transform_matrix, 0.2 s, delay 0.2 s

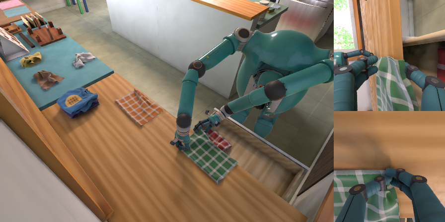R 588 -247 795, 0 1 -100, -18 -98 -1, 0, tips 0 -3 141, 12 1 143, -12 8 145. L 439 -223 793, 80 -42 -43, -38 21 -90, 44, tips 0 31 145, 12 -31 146, -12 -31 146. Base. Camera 1119 30 1761, -55 -39 -74, -57 82 0
right matrix: 0.983 -0.182 0.002 0.588 -0.182 -0.983 0.008 -0.247 0.000 -0.008 -1.000 0.795; gripper: 0.000; thumb: 0.000 -0.003 0.141; index: 0.012 0.001 0.143; middle: -0.012 0.008 0.145
left matrix: -0.468 -0.382 0.797 0.439 -0.883 0.208 -0.420 -0.223 -0.005 -0.901 -0.435 0.793; gripper: 0.044; thumb: 0.000 0.031 0.145; index: 0.012 -0.031 0.146; middle: -0.012 -0.031 0.146
base: 0.000 0.000 0.000

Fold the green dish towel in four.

right matrix: 0.983 -0.182 0.001 0.588 -0.182 -0.983 0.008 -0.247 0.000 -0.008 -1.000 0.793; thumb: 0.000 0.016 0.129; index: 0.012 -0.012 0.136; middle: -0.012 -0.012 0.135
left matrix: -0.468 -0.382 0.797 0.434 -0.884 0.208 -0.419 -0.221 -0.006 -0.901 -0.434 0.798; gripper: 0.038; thumb: 0.000 0.028 0.145; index: 0.012 -0.027 0.147; middle: -0.012 -0.027 0.147
